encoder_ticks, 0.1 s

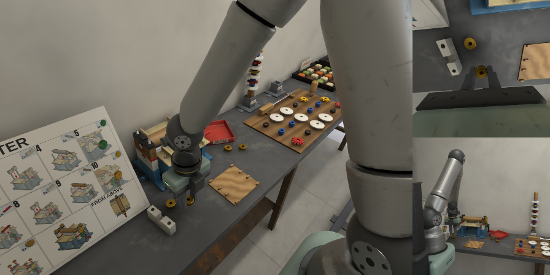R joints 22 31 33 132 -37 27 42, 406 46 62, -1 0 -100, 0 -100 0, 25. Torso joints 513. Base. Camera 111 284 569, 55 -56 -62, -70 -72 2
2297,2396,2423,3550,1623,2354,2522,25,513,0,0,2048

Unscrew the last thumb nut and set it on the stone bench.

2243,2438,2360,3550,1564,2306,2575,0,514,0,0,2048
